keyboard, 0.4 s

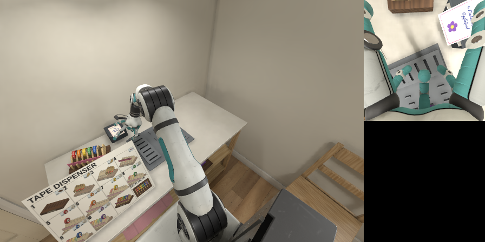R -331 711 648, -32 93 -17, 54 33 77, 104, tips 0 -119 127, 112 -37 129, 24 33 147, 12 -17 93, -39 -12 146. Base. Camera 1599, 0 68 74, 100 0 0

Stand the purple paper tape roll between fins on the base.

> d95 f7 w45 i4 q1 l7 x1
